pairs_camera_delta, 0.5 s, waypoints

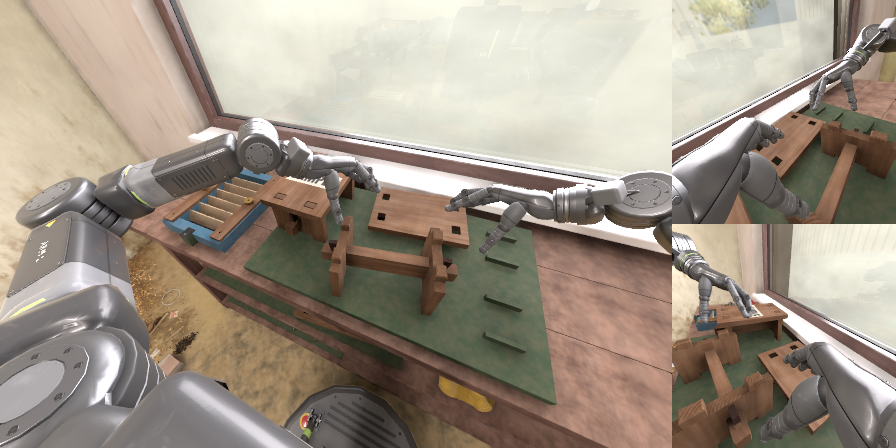R 277 4 472, -56 61 56, -37 -79 50, 95, tips 15 -8 124, 21 100 126, 4 102 125, -12 103 121, -28 100 105. L 46 -47 482, 46 75 47, -74 62 -27, 96, tips 15 8 124, 21 -102 125, 4 -102 125, -12 -103 121, -28 -101 104. Base. Camera 526, -5 -68 -73

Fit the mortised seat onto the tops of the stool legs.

R: position x=+23 y=-27 z=+23 rotation rx=-20.0 ry=+12.7 rz=+26.2 grip=+1 thumb thumb_x=+0 thumb_y=+0 thumb_z=+0 index index_x=+0 index_y=+2 index_z=+0 middle middle_x=+0 middle_y=+0 middle_z=-1 little little_x=+0 little_y=+2 little_z=+0 | L: position x=+6 y=-5 z=+4 rotation rx=-19.1 ry=-21.1 rz=-18.0 grip=+1 thumb thumb_x=+0 thumb_y=+0 thumb_z=+0 index index_x=+0 index_y=+0 index_z=+0 middle middle_x=+0 middle_y=+0 middle_z=+0 ring ring_x=+0 ring_y=-1 ring_z=+0 little little_x=+0 little_y=-1 little_z=+0 | base forward=+0 left=+0 turn_left=+0.0
